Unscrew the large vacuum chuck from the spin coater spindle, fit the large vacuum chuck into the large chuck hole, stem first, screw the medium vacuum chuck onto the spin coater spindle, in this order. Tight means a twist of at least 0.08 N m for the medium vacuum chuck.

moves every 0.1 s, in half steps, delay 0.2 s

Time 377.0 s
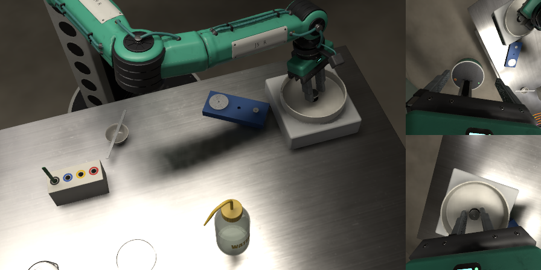C557 R553756448519597483435500424032e456690422 L521699513500600500458500409110e545663601

R499498506499396498500e484512490
R498496504500434500500
R498496504
hold
hold
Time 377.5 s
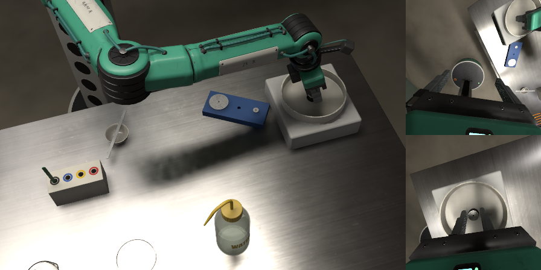C557 R553756449525597505519500402032e450692418 L521699512500600500458500409110e545663601

R498498501500510500487
R498498501500526500500
R499498498500560500500
R497498497500594500500e521488514
R497498497500612500493
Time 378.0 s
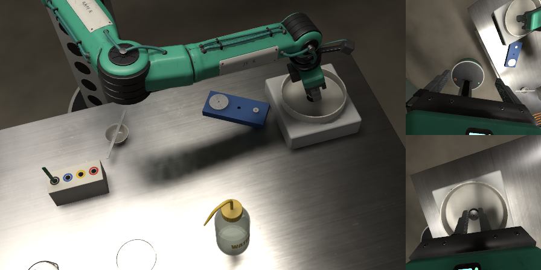C557 R553756449525597503512500401024e451692418 L521699512500600500458500409110e545663601

R497498497502618499504
R496498498502620499500e542492530
R493498501501620502500
R493498501501620502500
R493498501502620499500
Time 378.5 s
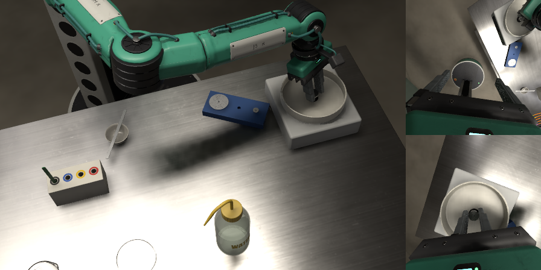C557 R553756448517597480423500436025e458689423 L521699512500600500458500409110e545664601

R493498501500620497500e542506536
R493498503502620499500
R492498506502620499500
R493498508500620500500
R495500507500620500500e522516524
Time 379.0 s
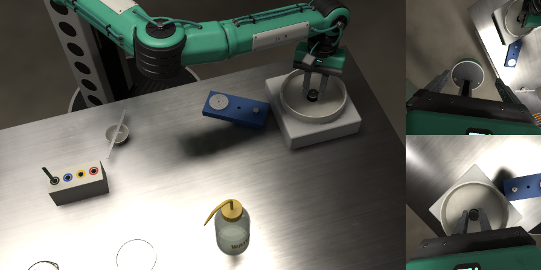C557 R551756448489597476409500541025e468690432 L521699512500600500458500409110e545663601

R495500507500618500500e513512516
R496500508500618500500e505516509
R496498508500620500500e499520498
R499498508500620497500e486512486
R501498507499620498500
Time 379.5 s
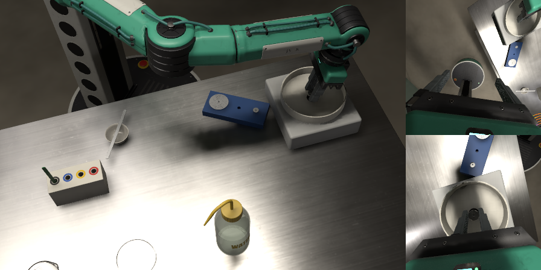C557 R550756449474596499495500600025e472695436 L521699513500600500458500409110e545663601

R502498506500620500500
R504498505502620499500e468512470
R504498505500618500500
R504498505500618500500
R505496503500620500500e459500469
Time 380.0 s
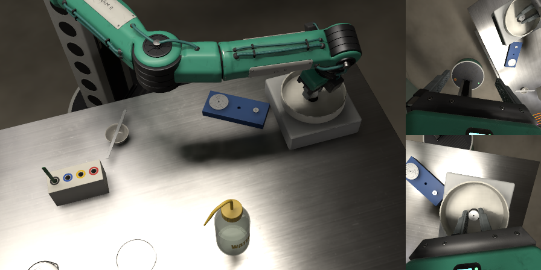C557 R551756451488597523588500548025e464698429 L521699513500600500458500409110e545663601

R504496499500620500500
R503496497500618500500
R503496497500612500500e477488485
R502496499500576500500
R500496503500530500500
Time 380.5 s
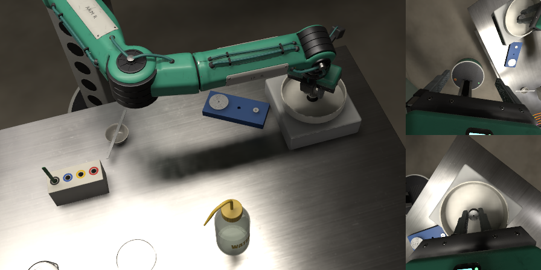C557 R552756451515597521583500444025e453698420 L521699512500600500458500409110e545663601

R500496503
hold
R500496503500502500536
hold
hold
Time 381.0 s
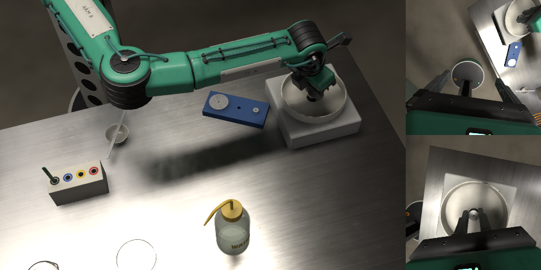C557 R553756450521597515560500420024e451696418 L521699512500600500458500409110e545663601

hold
hold
R497482503498494501500
R497460503495484507500
R491436505490472510500
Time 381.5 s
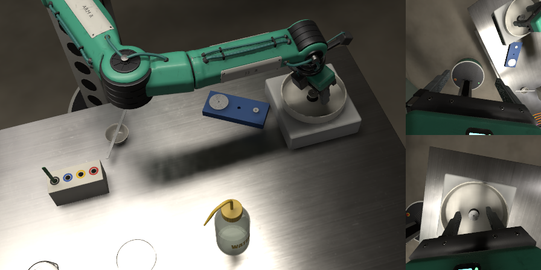C557 R553756450521597515559500419060e451696419 L521699513500600500458500409110e545663601

R482420510486460514500e528450519 Le502506499
R470408514481454515500
R461402519480454516500
R461414516482462512500
R466430512488474507500
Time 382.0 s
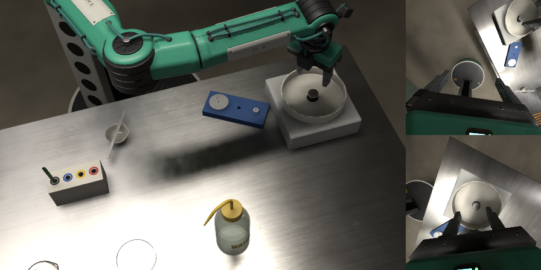C557 R549739451508599509580499439060e455686421 L521699513500600500458500409110e545663601

R478458508494486505500
hold
hold
hold
hold
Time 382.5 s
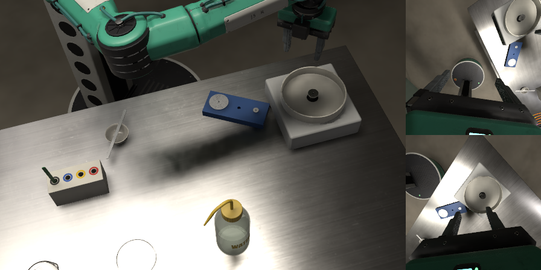C557 R543724454500600500591500458060e455678422 L521699513500600500458500409110e545664601

hold
hold
hold
hold
hold
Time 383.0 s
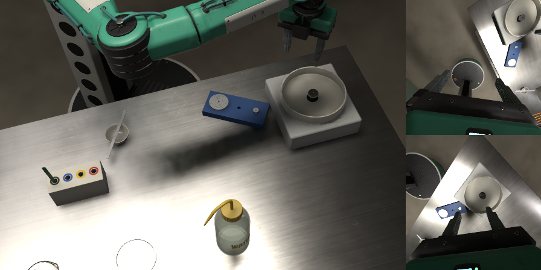C557 R543724454500600500591500458060e455678422 L521699513500600500458500409110e545663601

hold
hold
hold
hold
hold
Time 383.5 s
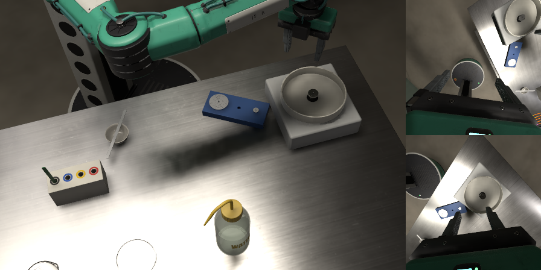C557 R543724454500600500591500458060e455678422 L521699513500600500458500409110e545663601

done
